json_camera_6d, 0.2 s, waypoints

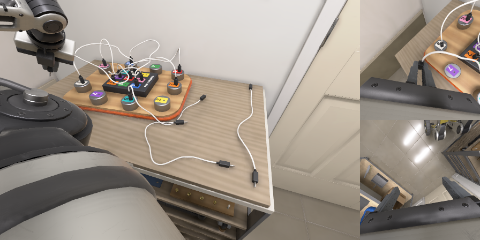R 479 212 -32, 0 73 69, -66 -52 54, 110. L -380 -158 485, -56 25 79, 83 11 55, 12. Base. Head 49 44. Camera 424, 0 -73 -69
{"right": {"position": [0.479, 0.212, -0.032], "rotation": [-0.752, 0.453, -0.478, -0.659, -0.519, 0.545], "gripper": 0.110}, "left": {"position": [-0.380, -0.158, 0.485], "rotation": [-0.055, -0.963, 0.266, 0.826, 0.106, 0.554], "gripper": 0.012}, "base": [0.000, 0.000, 0.000], "head": [0.850, 0.759]}

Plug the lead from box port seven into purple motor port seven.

{"right": {"position": [0.479, 0.212, -0.032], "rotation": [-0.752, 0.453, -0.478, -0.659, -0.518, 0.545], "gripper": 0.110}, "left": {"position": [-0.295, -0.154, 0.549], "rotation": [-0.262, -0.953, -0.152, 0.777, -0.302, 0.552], "gripper": 0.000}, "base": [0.000, 0.000, 0.000], "head": [0.849, 0.759]}
